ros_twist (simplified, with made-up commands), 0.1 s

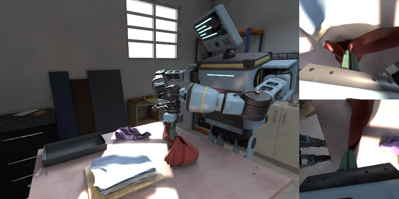R 324 -223 988, 13 56 -81, 98 -21 1, 3. L 517 32 998, -1 1 -100, -89 -46 0, 3. Base. Camera 976 533 1330, -54 -81 -22, -83 56 -2

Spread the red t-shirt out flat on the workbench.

right_twist: {linear: {x: 0.000, y: 0.000, z: 0.000}, angular: {x: 0.00, y: 0.00, z: 0.00}}
right_gripper: {position: 0.005}
left_twist: {linear: {x: -0.003, y: -0.005, z: -0.018}, angular: {x: 0.00, y: 0.00, z: 0.00}}
left_gripper: {position: 0.002}
cmd_vel: {linear: {x: 0.000, y: 0.000}, angular: {z: 0.00}}
